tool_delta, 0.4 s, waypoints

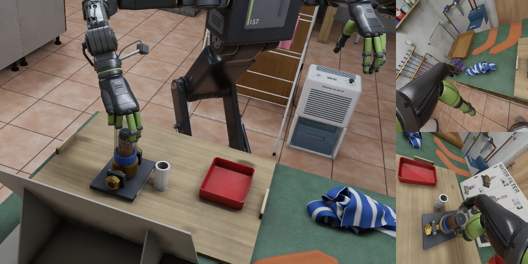R -103 612 844, 2 100 0, 56 -1 -83, 50, tips 12 16 124, 24 81 125, 7 81 125, -10 43 56, -22 42 51. L 455 414 989, 0 100 0, -43 0 90, 96, tips 15 12 123, 21 -106 124, 4 -106 125, -13 -107 122, -28 -104 102. Base. Camera 777, 7 57 82, 99 -12 0

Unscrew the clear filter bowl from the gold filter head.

R500501497500500413485t504521496i499488499m500485496r500500500l501500500 L500500500 B500500500
